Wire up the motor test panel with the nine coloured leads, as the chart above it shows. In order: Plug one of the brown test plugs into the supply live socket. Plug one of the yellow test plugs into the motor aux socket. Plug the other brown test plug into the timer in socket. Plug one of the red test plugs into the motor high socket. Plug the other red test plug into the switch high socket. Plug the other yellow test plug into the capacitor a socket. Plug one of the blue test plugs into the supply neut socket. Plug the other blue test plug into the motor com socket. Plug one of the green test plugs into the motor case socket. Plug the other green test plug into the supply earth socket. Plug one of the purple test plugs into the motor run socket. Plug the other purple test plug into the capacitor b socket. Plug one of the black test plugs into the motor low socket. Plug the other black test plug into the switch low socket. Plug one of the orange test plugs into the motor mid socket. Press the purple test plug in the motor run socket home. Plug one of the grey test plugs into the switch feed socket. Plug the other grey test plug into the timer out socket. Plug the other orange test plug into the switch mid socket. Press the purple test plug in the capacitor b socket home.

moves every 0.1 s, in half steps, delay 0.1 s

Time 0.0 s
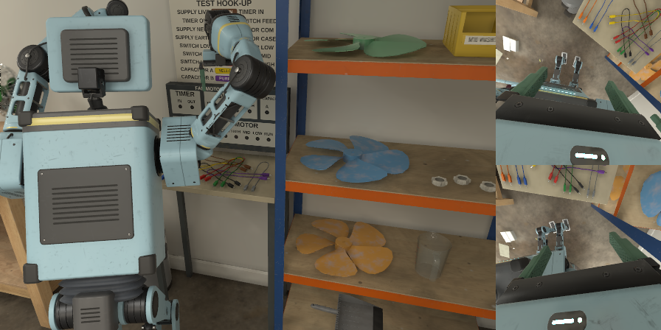C526 R475587578500600500600500509110e501561511 L391578595500600500600500508110e329560570

hold
B500500496
B500500486
B500500472
B500500459
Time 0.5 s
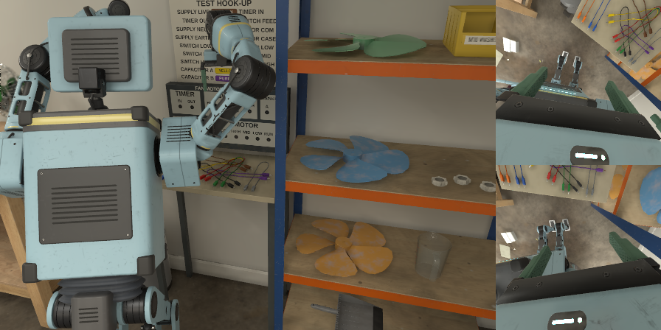C526 R478587575500600499600500505110e501561507 L395578595500600500600500504110e331560573

B500500448
B500500438
B500500431
B500500427
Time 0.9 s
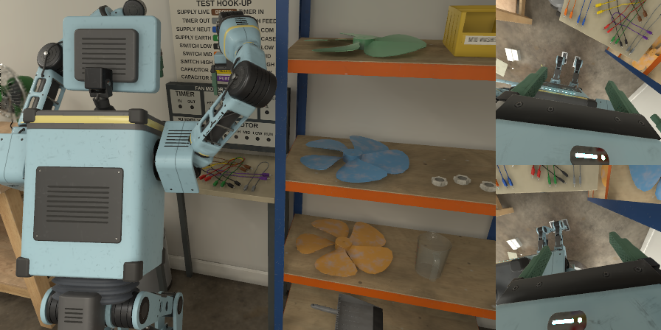C526 R490587554500600500599500484110e500561486 L413578591500600500599500483110e345560581

B500500425
B500500426
B500500431
B500500438
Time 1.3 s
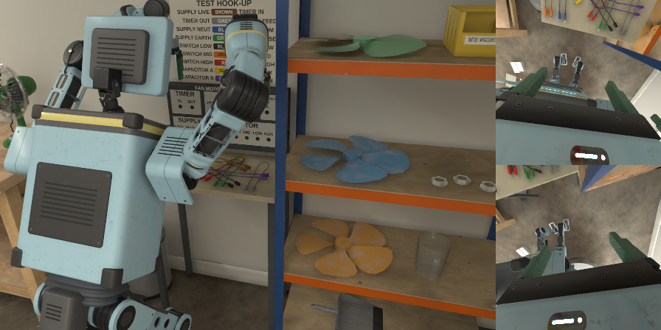C526 R498587533500600500594500466110e493561461 L430578584500600500593500465110e363560588

B500500447
B500500457
B500500470
B500500484
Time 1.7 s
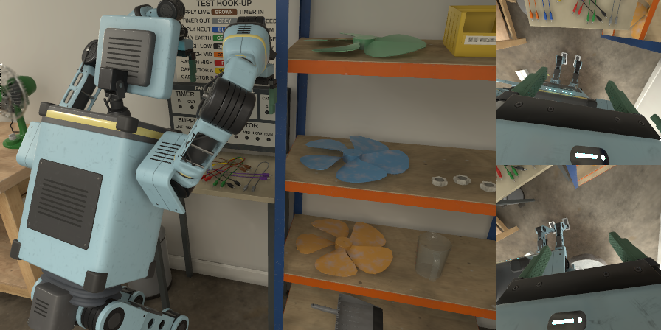C526 R501587518500600500589500453110e487561447 L440578577500600500588500452110e374560591

hold
hold
hold
hold
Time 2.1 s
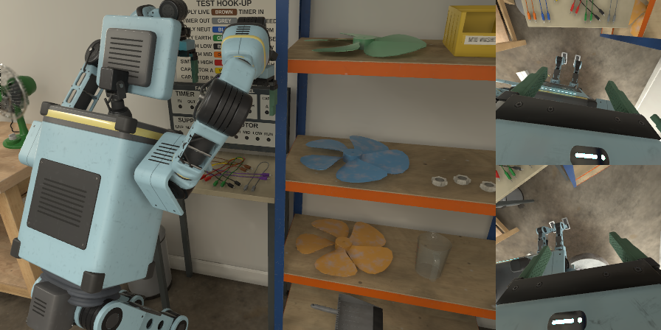C526 R501587517500600500588500453110e486561447 L441578577500600500588500452110e375560591

hold
R512516502498504498500e518510500
R528536504496506497500e528516502
R546564504495510495500e530520502
R560586504493514493500e530522500
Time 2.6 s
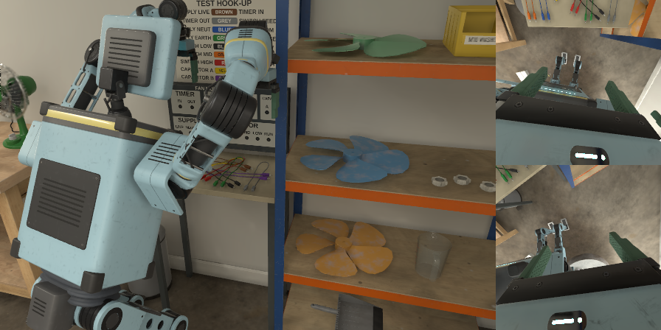C526 R505593518501600498587498450110e491564447 L441578577500600500588500452110e375560591

R567602499493516493500e534526501
R569612495491514491500e536530499
R566618489491512489500e537534497
R563620484493510491500e535536495
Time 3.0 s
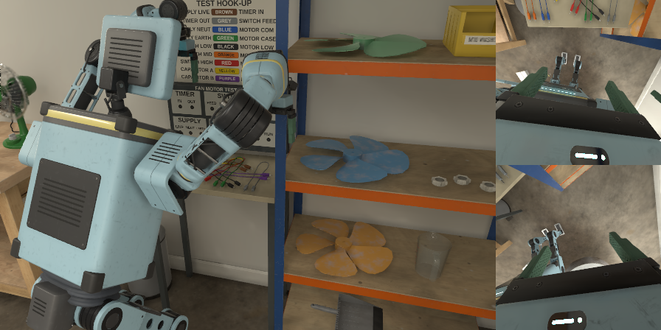C526 R519616517507599491580489441110e499570447 L441578577500600500588500452110e375560591

R555622479495506491500e531538492
R548624474495504491500e527540492
R540624471497502492500e524538489
R535626468497500492500e519534491
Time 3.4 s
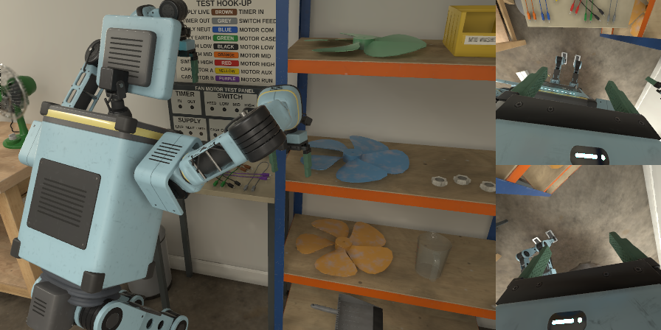C526 R531642512512598486577482438110e505579445 L441578577500600500588500452110e375560591

R527628463499498494500e515530490
R519628460501496496500
R512626457504496497500
R502626452506494499500
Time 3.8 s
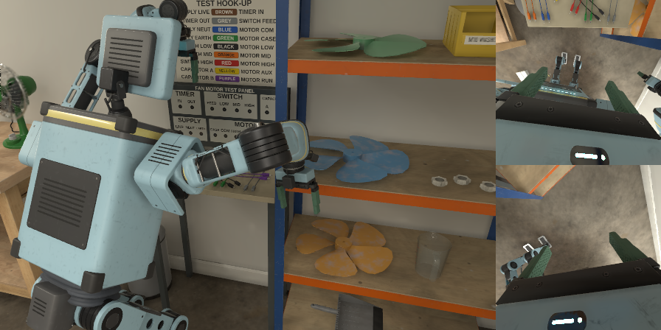C526 R536670504515598486577479440110e509585443 L441577577500600500588500452110e375560591

R493622447506492501500
R486618442506492503500
R476614436507492505500
R469610429509490507500
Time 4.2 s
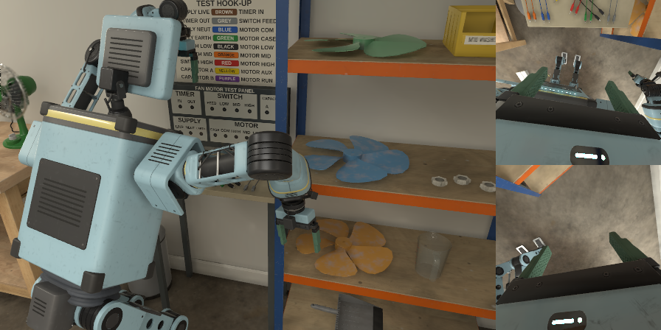C526 R533700490514599493581485444110e511589443 L441578577500600500588500452110e375560591

R462600420507490509500
R455590413507490511500
R451578411504490513500
R453562415502490512500e505522493
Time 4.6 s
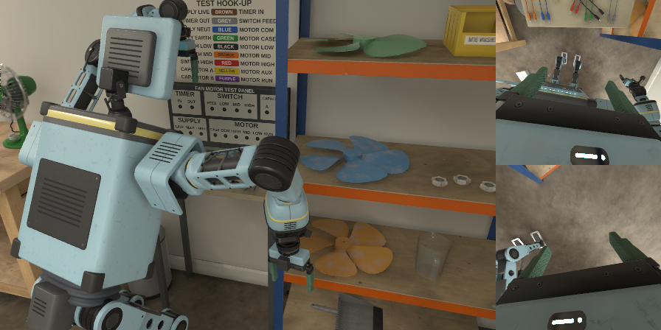C526 R523719472506600499586495449110e513594443 L441578577500600500588500452110e375560591

R462542434501492510500e503516494
R476524454501496508500e502508498
R487510476499498504500e502504500
hold
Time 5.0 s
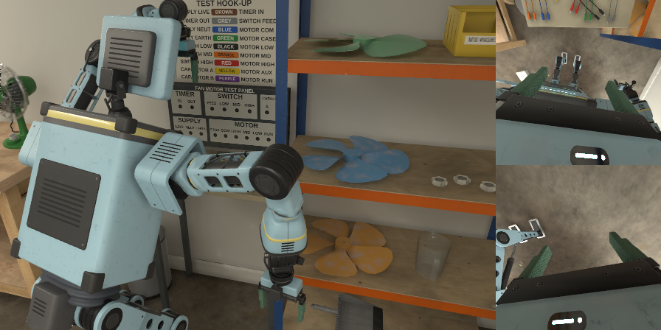C526 R518725462500600500588500453110e514596442 L441577577500600500588500452110e375560591

hold
hold
hold
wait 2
L501504504498504500500
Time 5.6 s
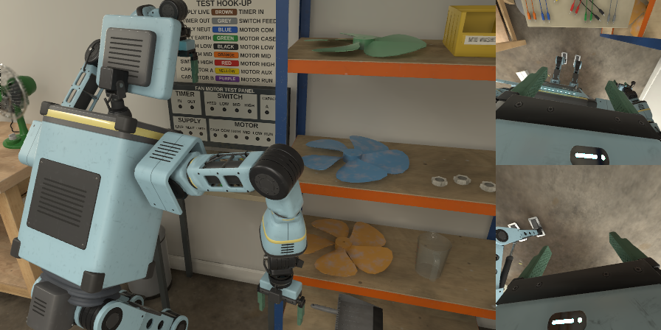C526 R517726462500600500588500453110e514596442 L441578577500600500588500452110e375560591

L503514510496510497500
L506524517496518497500
L509532523495524495500
L510540528491530493500
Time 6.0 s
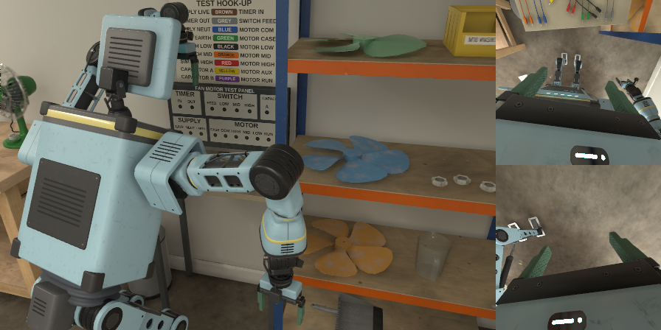C526 R517726462500600500588500453110e514596442 L442583581503600496579495439110e374564596

L510550532489538492500
L512558534489544490500
L511566536488546486500
L510574534488550482500
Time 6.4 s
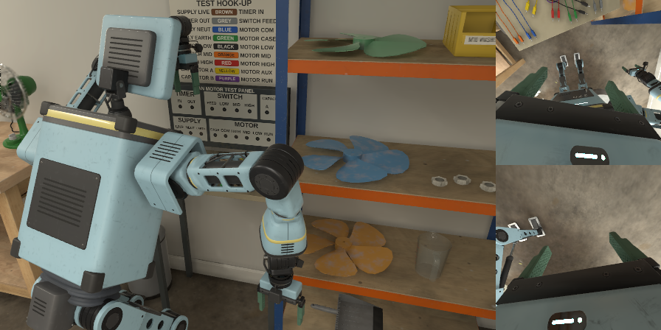C526 R518726462500600500588500453110e514596442 L444594588507599487558485420110e373574608

L508580533489554478500
L506584531489556474500
L502588527492556473500
L499588520494554471500e465586548
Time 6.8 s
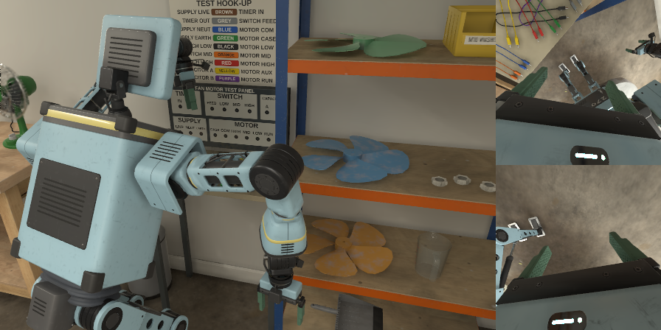C526 R517726462500600500588500453110e514596442 L446615595518594473511470405110e368593622

L498588514494554467500
L494586511497552465500
L491582507499548464500
L488578500501546464500
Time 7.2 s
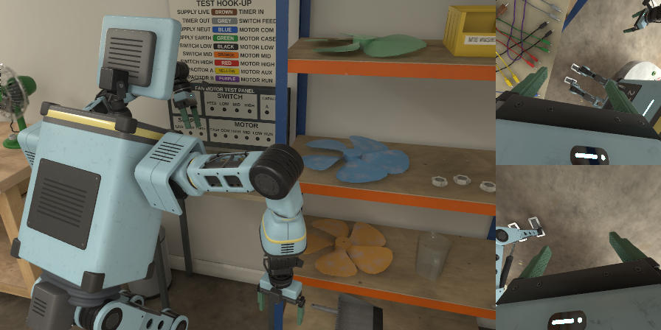C526 R517725462500600500588500453110e514596442 L444634597530587462468472410110e359613629

L484572496503542464500
L485564494505536466500
L485556492504532468500
L485550490506528471500
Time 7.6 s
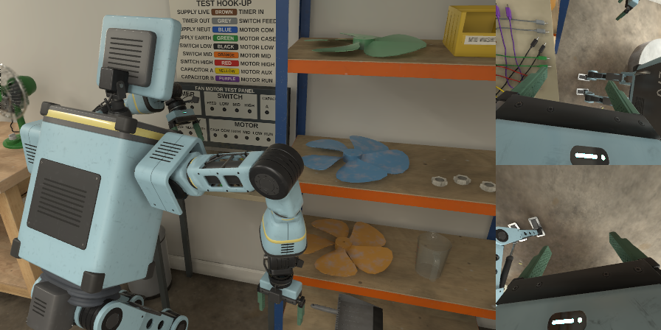C526 R517726462500600500588500453110e514596442 L441647595540580455439486422110e349630632

L485542490505524474500
L485532492507520479500
L489526492504514482500
L493518493504510488500
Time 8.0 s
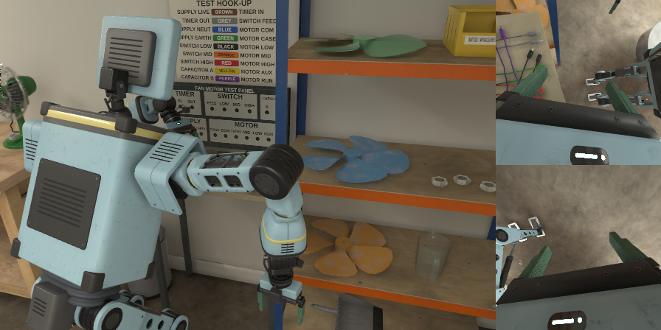C526 R517725462500600500588500453110e514596442 L438653594545576453429499430110e342639631

L495510495503506494500
hold
L500502500
L500502500500500500500
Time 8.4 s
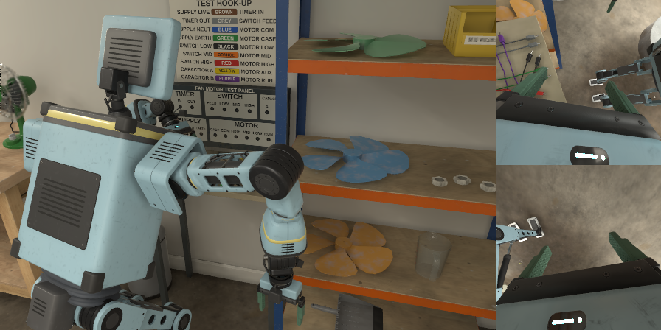C526 R517726462500600500588500453110e514596442 L438655593546575453427502432110e341640631

hold
hold
B502498501
B505493503
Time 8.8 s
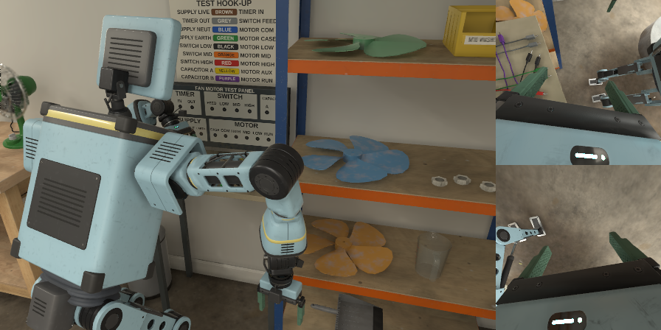C526 R518725462500600500588500453110e514596442 L438655593546575453427502432110e341641631

B510487505
B515482507
B519477508
L502500502 B522473510
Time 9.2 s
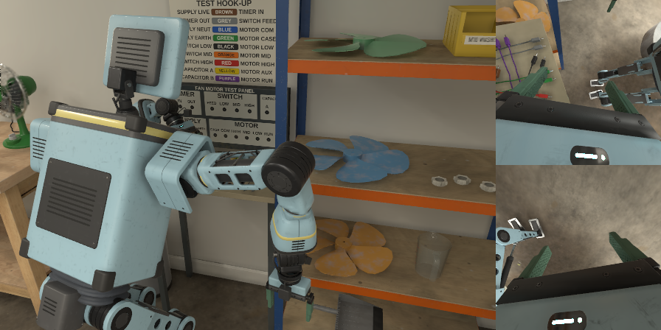C526 R528725466500600500589500455110e524596446 L445655596547575454428502430110e348640632

R500502500 B525470511
B527467512
B528465513
B529464514
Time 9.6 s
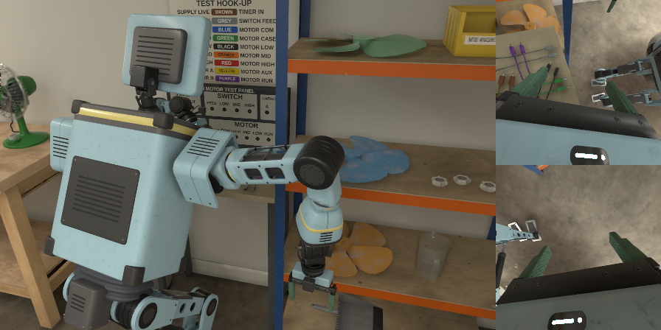C526 R549726476500600500591500458110e544596455 L462655602549575456431502427110e361640634

B529465513
B528466513
B527468512
B524470511
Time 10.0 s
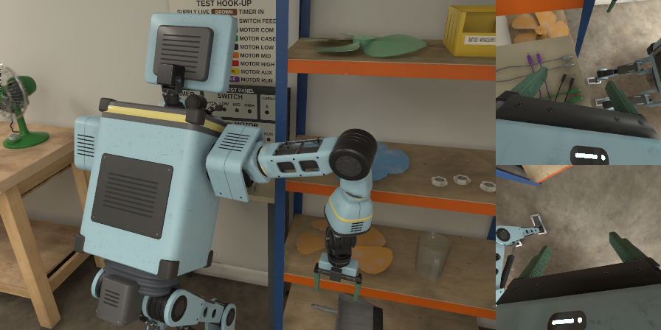C526 R567726485500600500592500461110e565596465 L475655608551575457434502425110e375640636

B521474510
B518478508
B514483506
B509489504
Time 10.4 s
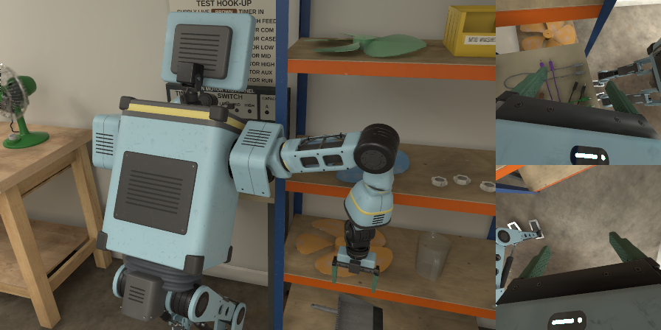C526 R580726492500600500593500464110e578596472 L485655613551575459436502423110e384640638

B504495503
hold
hold
hold
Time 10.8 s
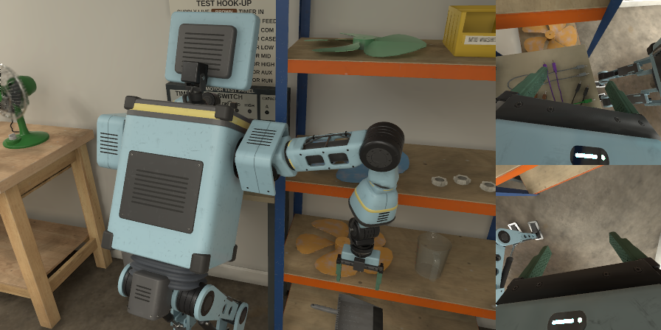C526 R581726493500600500593500464110e580596473 L486655613552575459436502423110e385640639

hold
L502502502500500500460
L502512516500496500460
L506526533502492502460
